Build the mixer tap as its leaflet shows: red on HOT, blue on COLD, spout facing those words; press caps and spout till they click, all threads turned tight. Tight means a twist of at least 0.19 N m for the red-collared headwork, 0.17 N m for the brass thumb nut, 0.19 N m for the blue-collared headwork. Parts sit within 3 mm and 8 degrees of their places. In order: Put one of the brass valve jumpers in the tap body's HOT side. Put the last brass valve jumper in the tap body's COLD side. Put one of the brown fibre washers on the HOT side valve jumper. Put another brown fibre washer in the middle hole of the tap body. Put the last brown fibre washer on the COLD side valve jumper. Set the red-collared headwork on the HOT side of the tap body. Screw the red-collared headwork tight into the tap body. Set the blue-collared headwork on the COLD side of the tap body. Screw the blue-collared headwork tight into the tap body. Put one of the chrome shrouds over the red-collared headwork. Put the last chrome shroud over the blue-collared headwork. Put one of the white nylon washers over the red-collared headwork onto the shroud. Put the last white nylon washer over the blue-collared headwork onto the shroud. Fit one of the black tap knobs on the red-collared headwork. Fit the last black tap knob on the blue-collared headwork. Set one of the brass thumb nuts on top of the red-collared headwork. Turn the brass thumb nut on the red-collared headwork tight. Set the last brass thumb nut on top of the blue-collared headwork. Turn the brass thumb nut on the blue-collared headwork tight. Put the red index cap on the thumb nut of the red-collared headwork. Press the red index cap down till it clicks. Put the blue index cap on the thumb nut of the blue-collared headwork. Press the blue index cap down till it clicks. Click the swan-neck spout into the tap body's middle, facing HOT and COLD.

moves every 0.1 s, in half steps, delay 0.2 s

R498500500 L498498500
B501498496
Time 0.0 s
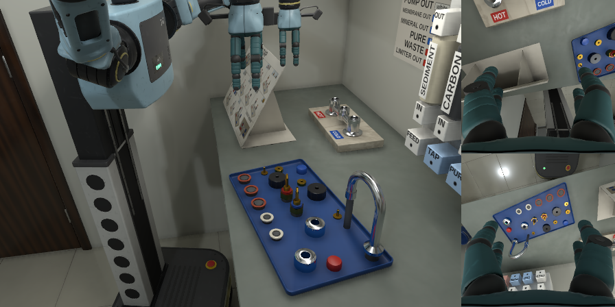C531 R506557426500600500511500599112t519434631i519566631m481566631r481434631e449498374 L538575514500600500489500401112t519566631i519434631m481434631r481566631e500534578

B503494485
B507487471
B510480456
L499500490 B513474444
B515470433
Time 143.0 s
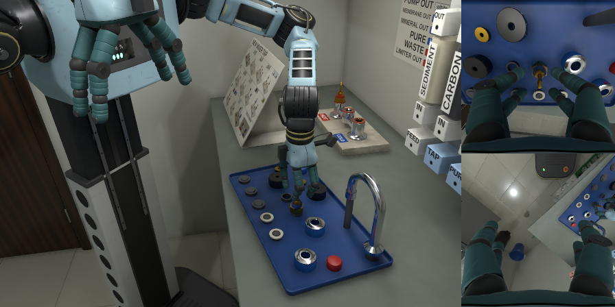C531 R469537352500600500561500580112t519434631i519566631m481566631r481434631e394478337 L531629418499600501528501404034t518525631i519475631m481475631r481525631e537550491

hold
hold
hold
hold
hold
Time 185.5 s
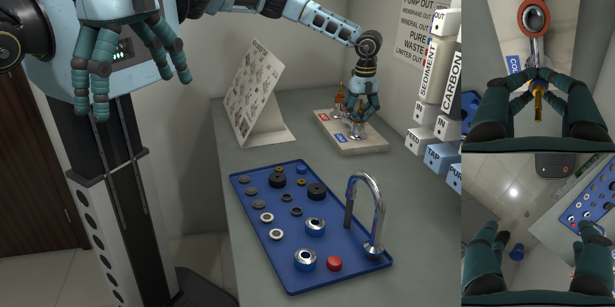C531 R469536353500600500561500580112t519434631i519566631m481566631r481434631e394478337 L592622500499600500600501493000t519508629i519491630m481491629r481510629e527535525

L496498499501648498500
L496498499501648498500
L496498499500648500500
L496498499500646500500
L496498499500646500500
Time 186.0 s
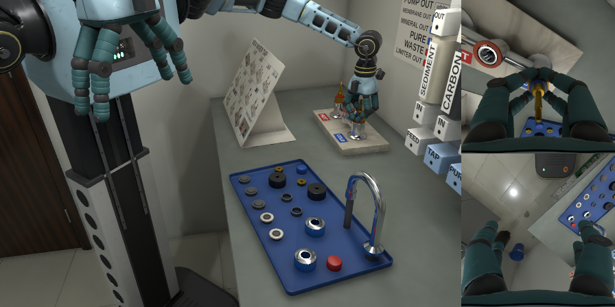C531 R469536353500600500561500580112t519434631i519566631m481566631r481434631e394478337 L592622500500600500548500412000t519508629i519491630m481491629r481510629e527535525

L496498499500646500500
L496498499500648500500e505496497
L496498499500648500500
L496498499500624500500
L496498499500582500500
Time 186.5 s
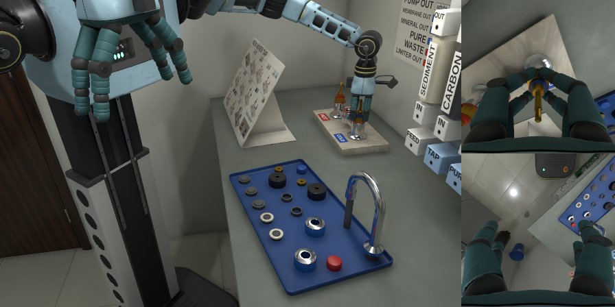C531 R469536353500600500561500580112t519434631i519566631m481566631r481434631e394478337 L592622500500600500453500412000t519508629i519491630m481490629r481510629e527535525

hold
hold
hold
hold
hold
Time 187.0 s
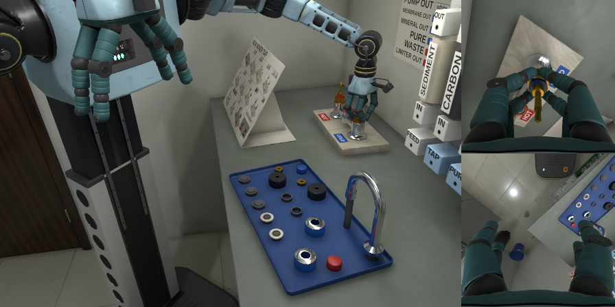C531 R469536353500600500561500580112t519434631i519566631m481566631r481434631e394478337 L592622500500600500419500442000t519508629i519491630m481490629r481510629e527535525

Lt499494497i500513493m500511494r500488494
Lt499502500i500503498m500503499r500497499
Lt499510501i500492500m500493501r500507501
Lt499513502i500489501m500489502r500511502
Lt500512502i500488502m500489502r500511502
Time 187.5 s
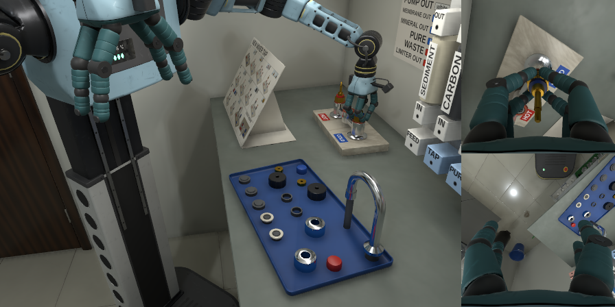C531 R469536353500600500561500580112t519434631i519566631m481566631r481434631e394478337 L592622500500600500419500442003t519509629i519490630m481489629r481511629e527535525

Lm500490501
L498498501t500502500i500497500m500497500r500503500
Lt500499500
L498498501500478500500t500499500i500501500
L498496501500442500500m500501500
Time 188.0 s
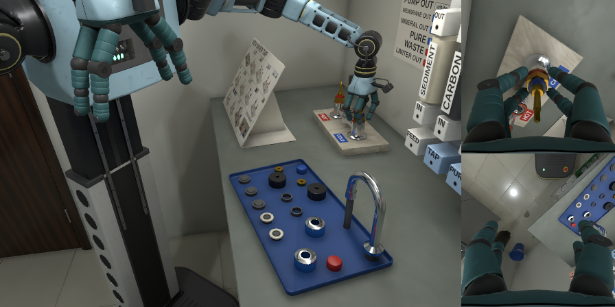C531 R469536353500600500561500580112t519434631i519566631m481566631r481434631e394478337 L592622500500600500419500442027t519522631i519478631m481477631r481522631e527535525

L498496499500406500500
L496496499500384500500
L496498499500376500500
L496498499500372500500
L498498501500372500500
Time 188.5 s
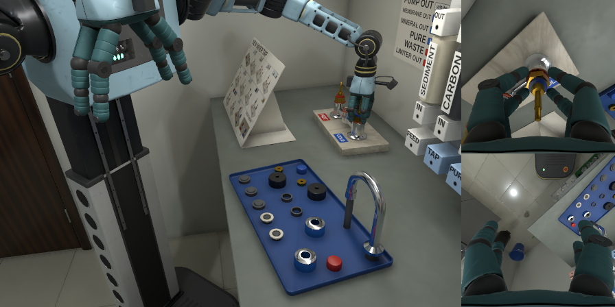C531 R469536353500600500561500580112t519434631i519566631m481566631r481434631e394478337 L592622500500600500455500411026t519521631i519479631m481478631r481521631e527535525

L498498499500370500500
L498498499501372498500
L496498499501370498500
L496498499500372500500
L496498499500370500500
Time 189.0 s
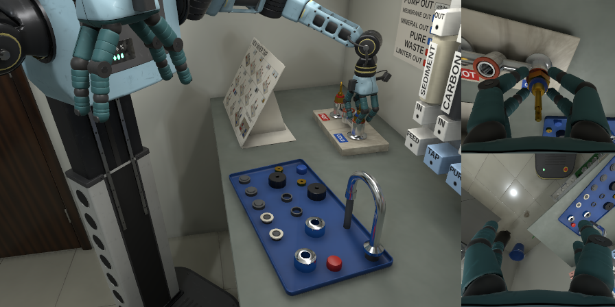C531 R469536353500600500561500580112t519434631i519566631m481566631r481434631e394478337 L592622500500600500539500408026t519521631i519479631m481479631r481521631e527535525

L498498501500392500500
L498498499500428500500
hold
hold
hold
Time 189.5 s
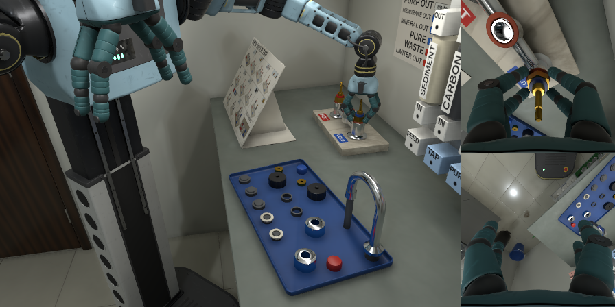C531 R469536353500600500561500580112t519434631i519566631m481566631r481434631e394478337 L592622500500600500590500456026t519521631i519479631m481479631r481521631e527535525

hold
hold
Lt500495500i500505500m500510500r500490500
hold
Lt500495500i500505500m500505500r500495500
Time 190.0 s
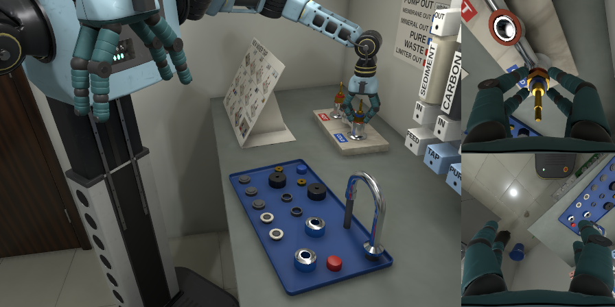C531 R469536353500600500561500580112t519434631i519566631m481566631r481434631e394478337 L592622500500600500591500459026t519521631i519479631m481479631r481521631e527535525

Lt500495500i500505500m500504500r500496500
Lt500499500i500501500m500501500r500499500
Lt500490496i500516493m500517493r500484493
Lt500480490i500530483m500530483r500470483
Lt500483492i500526486m500526485r500474486
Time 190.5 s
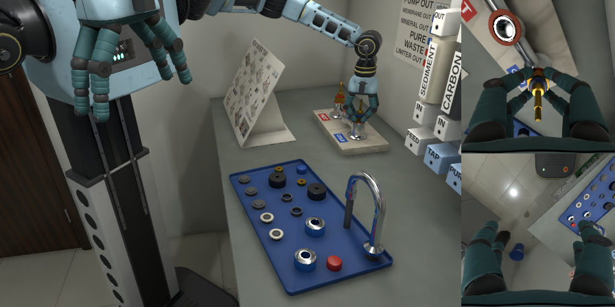C531 R469536353500600500561500580112t519434631i519566631m481566631r481434631e394478337 L592622500500600500591500459013t519515631i519485631m481487631r481513631e527535525

L498496501500522500500t500485492i500524486m500524485r500475485
L498496501501562498500t499489494i500521488m500521488r500479488
L498496501501602498500t499490496i500519490m500519490r500481490
L498496501501626498500t499490495i500521488m500520488r500479488
L498496499500636500500t499488494i500523487m500522487r500477487
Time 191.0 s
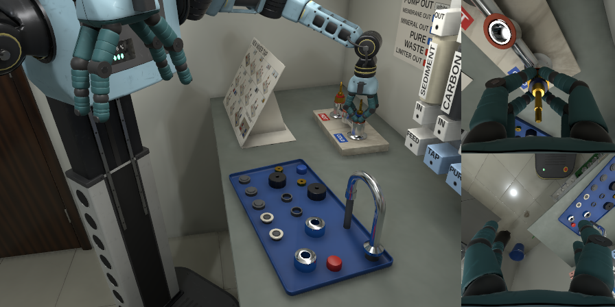C531 R469536353500600500561500580112t519434631i519566631m481566631r481434631e394478337 L592623500500600500583500444002t520508628i519490629m481493629r481508629e527535525

L498496499500638500500t499487493i500524486m500523486r500476485
L498496499500618500500t499488494i500523487m500522487r500477486
L498496499501578498500i500522488m500521488r500478487
Lt498490495i500521488m500520488
Li500521489m500518489r500478488
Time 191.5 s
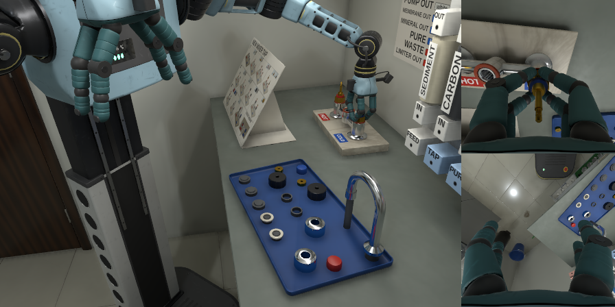C531 R469536353500600500561500580112t519434631i519566631m481566631r481434631e394478337 L592623500500600500512500401001t520508628i519490629m481494629r481508629e527535525

Lt498491496i500520489m500517490r500479488
L498496499500502500500t498492496r500479489
Li500519490m500516491r500480489
Lm500515491r500480490
Lt498493497i500518491m500514492r500481490
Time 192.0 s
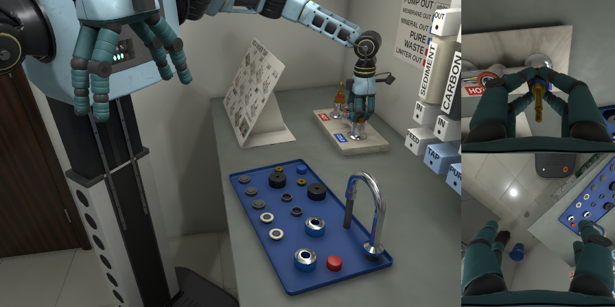C531 R469536353500600500561500580112t519434631i519566631m481566631r481434631e394478337 L592623500500600500502500400001t520507628i519490630m481495629r481509630e527535525

L498496499500510500500
L499496498500524500500i500517491r500482491
L499496498500530500500t498494497i500517492m500513493
L499496498501526498500i500516492r500482491
Lt498496498i500516493m500511494r500483492
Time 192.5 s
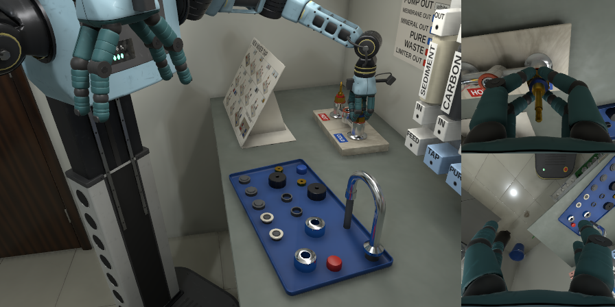C531 R469536353500600500561500580112t519434631i519566631m481566631r481434631e394478337 L592622500500600500495500400001t520507628i519489630m481495628r481510630e527535525

Li500515493m500510494r500484492
Lt498497499i500514494m500509495r500484493
Lt498498499m500508496r500485494
Li500513494m500507496r500486494
Lt499501499i500510495m500504497r500489495
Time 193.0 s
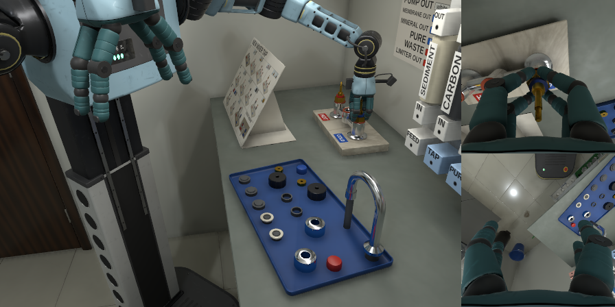C531 R469536353500600500561500580112t519434631i519566631m481566631r481434631e394478337 L592622500500600500487500401001t521506628i519488630m481496628r481511630e527535525

Lt499510502i500499499m500492501r500501499
Lt499520503i500487501m500479503r500514501
Lt499522503i500483501m500475503r500519501
Lt499519501i500483501m500474502r500518501
Lt498508500i500490500m500482500r500510500
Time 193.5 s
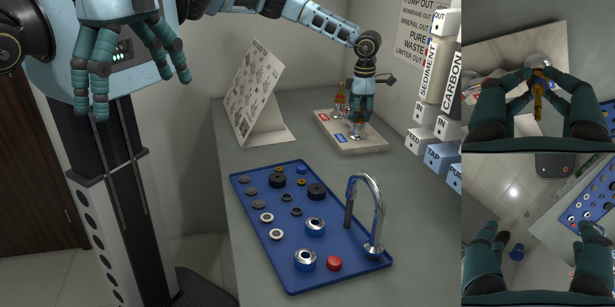C531 R469536353500600500561500580112t519434631i519566631m481566631r481434631e394478337 L592622500500600500487500401021t520519630i519482630m481487630r481517630e527535525

Lt499502500i500496500m500494500r500504500
Lm500501500
L496480501
L496452501
L485416496
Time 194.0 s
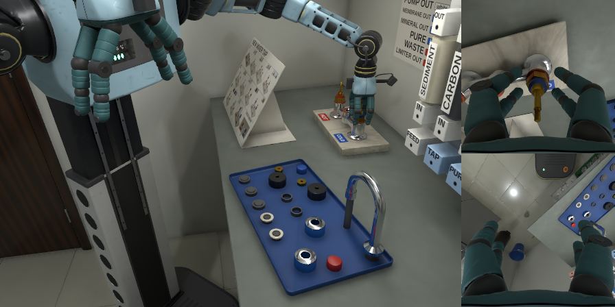C531 R469536353500600500561500580112t519434631i519566631m481566631r481434631e394478337 L592622500500600500486500401044t519530631i519470631m481468631r481530631e527535525

L461388485
L427386471
L391406451
L365438432
L356468414
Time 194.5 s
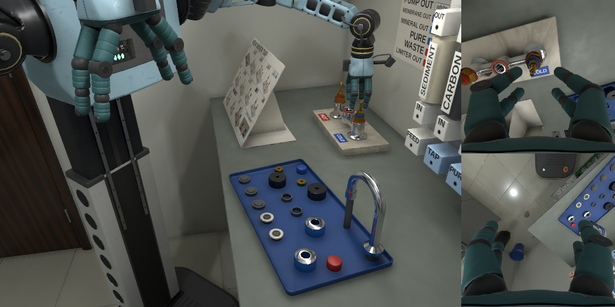C531 R469536353500600500561500580112t519434631i519566631m481566631r481434631e394478337 L586606497501600500486501401044t519530631i519470631m481470631r481530631e522528531

L356494400499504504500
L363512389499510504500
L372526377499528504500
L382534370499552504500
L395542361498580501500
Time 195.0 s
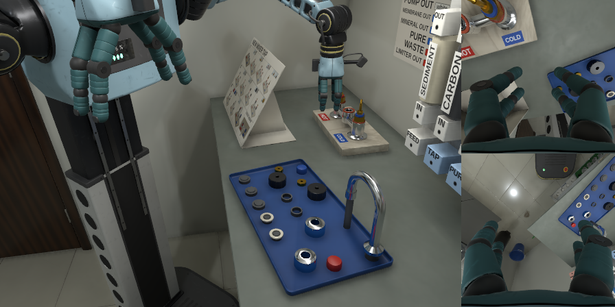C531 R469536353500600500561500580112t519434631i519566631m481566631r481434631e394478337 L560601480501600501484501401044t519530631i519470631m481470631r481530631e516519537

L409548357498604501500e565586429
L424550354498620501500e569590409
L439552354498630501500
L451552356500636500500
L463554357498638499500
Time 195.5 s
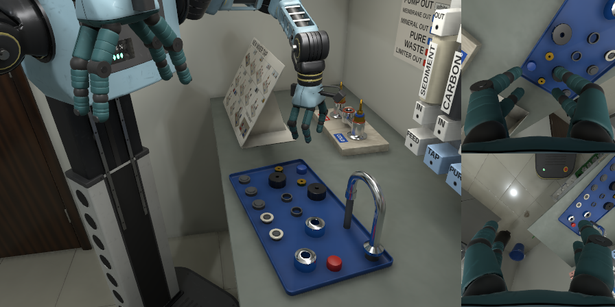C531 R469536353500600500561500580112t519434631i519566631m481566631r481434631e394478337 L542610453500600500431500428044t519530631i519470631m481470631r481530631e526533527

L473556360498640499500
L483556360498640499500
L491560361498638499500
L502560359498630499500
L508560374498610499500
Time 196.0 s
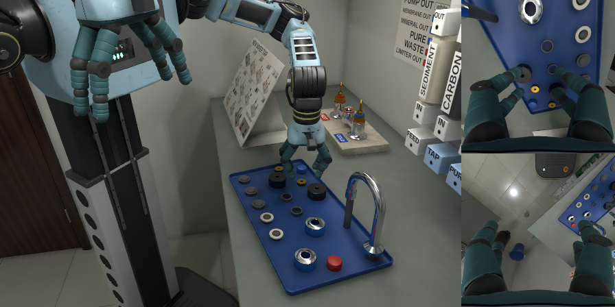C531 R469536353500600500561500580112t519434631i519566631m481566631r481434631e394478337 L536621425500600501401500513044t519530631i519470631m481470631r481530631e535549502

L515556394498578499500
L512546427498548499500
L509528459
hold
hold
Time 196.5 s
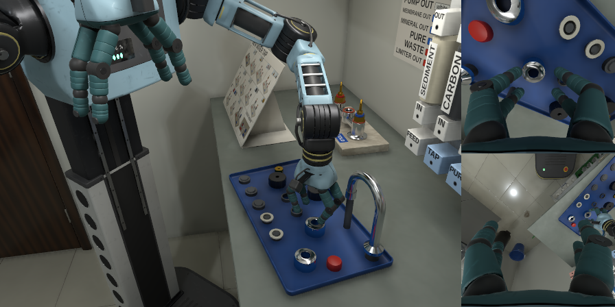C531 R469537352500600500561500580112t519434631i519566631m481566631r481434631e394478337 L538633403499600501427499568044t519530631i519470631m481470631r481530631e535555477

hold
hold
hold
hold
hold
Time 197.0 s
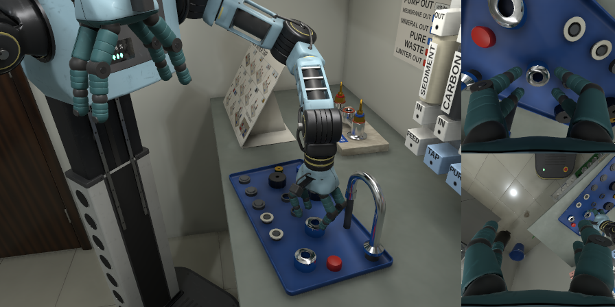C531 R469536353500600500561500580112t519434631i519566631m481566631r481434631e394478337 L538634401500600500428500570044t519530631i519470631m481470631r481530631e535556475

L501498504
hold
hold
L499500502
hold
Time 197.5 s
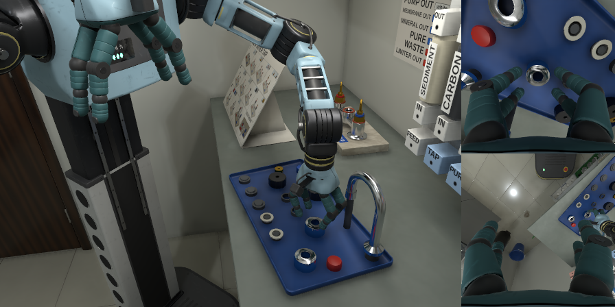C531 R469536352500600500561500580112t519434631i519566631m481566631r481434631e394478337 L539634402500600500428500570044t519530631i519470631m481470631r481530631e535556475

hold
L499518502
L499534502
L499542502
L499538502
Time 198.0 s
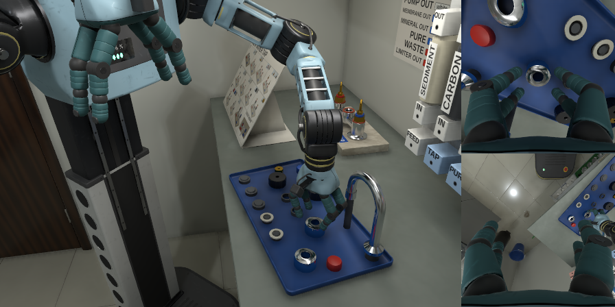C531 R469536352500600500561500580112t519434631i519566631m481566631r481434631e394478337 L539635402500600500428500570044t519530631i519470631m481470631r481530631e535556475

L499530502
L499524502
hold
hold
L498502501
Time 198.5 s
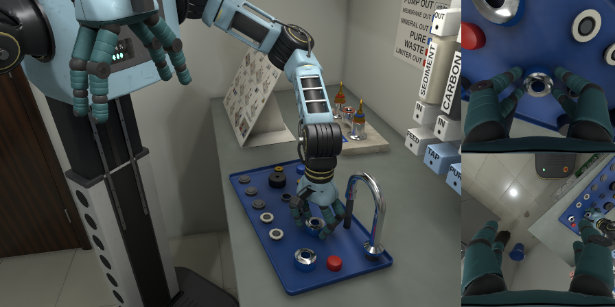C531 R469536352500600500561500580112t519434631i519566631m481566631r481434631e394478337 L539642402500600500428500570044t519530631i519470631m481470631r481530631e533559473

hold
hold
hold
Lt500494500i500506500m500506500r500494500
Lt500488500i500512500m500512500r500488500
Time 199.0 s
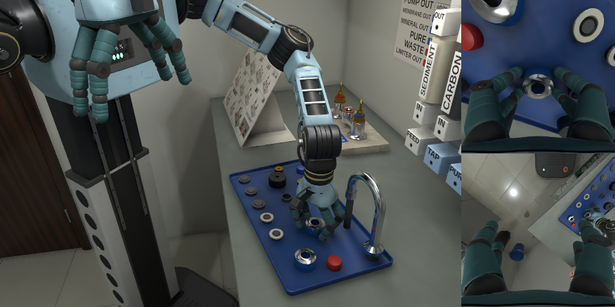C531 R469536352500600500561500580112t519434631i519566631m481566631r481434631e394478337 L539642402500600500428500570044t519530631i519470631m481470631r481530631e533559473

Lt500491500i500509500m500509500r500491500
Lt500496499i500506499m500507499r500493499
Lt500494497i500511496m500512496r500490496
Lt500490496i500516494m500517493r500484494
L499494502
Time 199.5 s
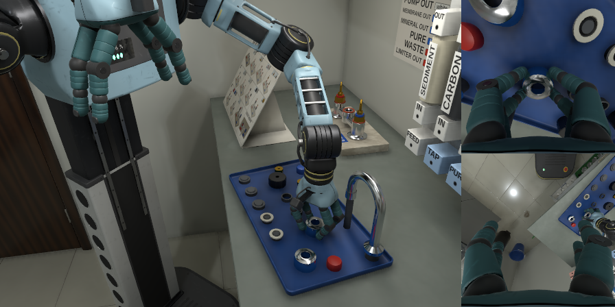C531 R469536352500600500561500580112t519434631i519566631m481566631r481434631e394478337 L539642402500600500428500570029t519522631i519477631m481477631r481522631e533559473

L499476502500498500500i500515495r500485495
L498450506m500515495
L500414516500494500500t499491497i500515495r500484494
L501386535500490500500m500516495
L503372563500482500500t499490497i500516494r500483494
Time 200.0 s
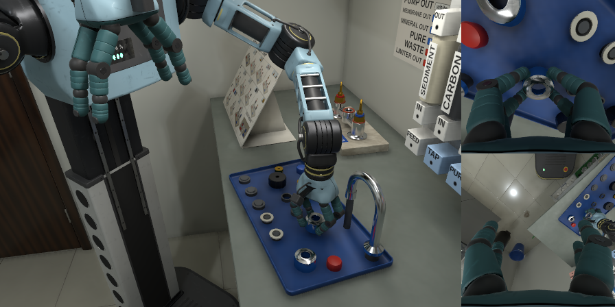C531 R469537352500600500561500580112t519434631i519566631m481566631r481434631e394478337 L539638402500600500428500569025t519521630i519479630m481479630r481521630e533558474

L506372591500474500500m500517494
L511384617500466500500
L516398637502462501500
L521414649502458501500
L525426656501456502500
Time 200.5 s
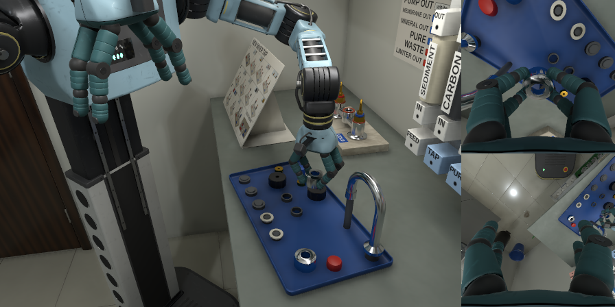C531 R469537352500600500561500580112t519434631i519566631m481566631r481434631e394478337 L540615416501600499418501558025t519521630i519479630m481479630r481521630e538548490

L530440662501452502500
L534448663501452502500
L540458665502452501500
L541464665504452501500
L547470667502450501500
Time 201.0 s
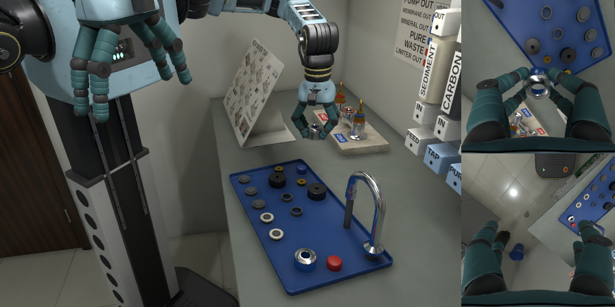C531 R469536353500600500561500580112t519434631i519566631m481566631r481434631e394478337 L546602446500600499405501531025t519521630i519479630m481479630r481521630e531535518

L550474665502452501500
L554480664502452501500
L557484661502452501500e426454548
L561488660502452501500
L566492659502454499500
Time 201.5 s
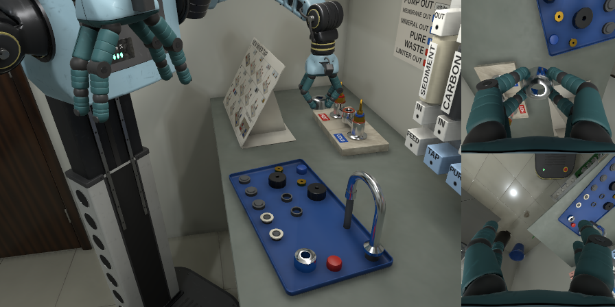C531 R469536353500600500561500580112t519434631i519566631m481566631r481434631e394478337 L556597479500600499400500499025t519521630i519479630m481479630r481521630e515520537

L568496658502456499500
L571500657502458499500
L576504654502458499500
L579508650501460498500
L580514645501466498500
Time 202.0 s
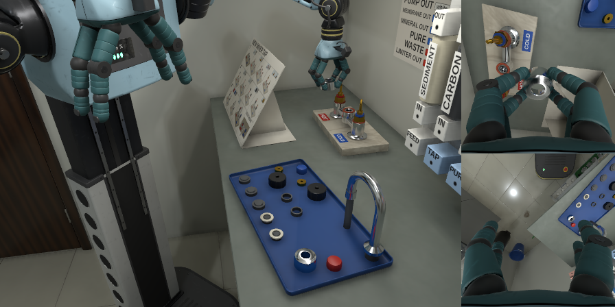C531 R469536353500600500561500580112t519434631i519566631m481566631r481434631e394478337 L569596510499600499405499468025t519521630i519479630m481479630r481521630e505515542

L579518634502472499500
L569522610502480499500
L556526584
L534520551
hold
